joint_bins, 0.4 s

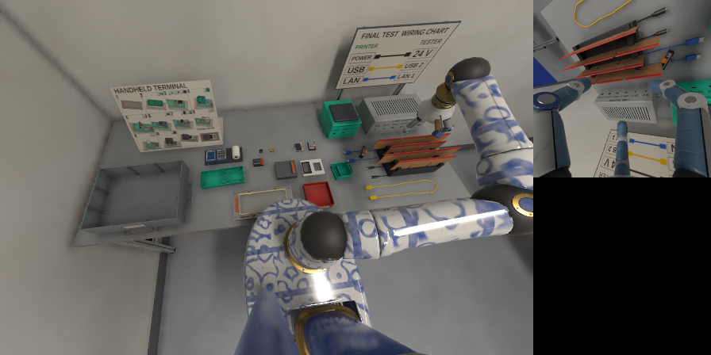R joints 98 73 98 89 -92 86 -48, 406 -480 267, 17 -34 -92, 76 64 -10, 89, tips 0 -57 147, 43 25 147, -44 25 147. Torso joints 581. Base. Head -7 63. Camera 3 143 785, 45 -6 -89, -13 -99 0

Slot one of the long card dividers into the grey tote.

113 142 106 82 107 120 172 103 128 137 128 118 122 128 138 122 128 127 128 128 128 128 128
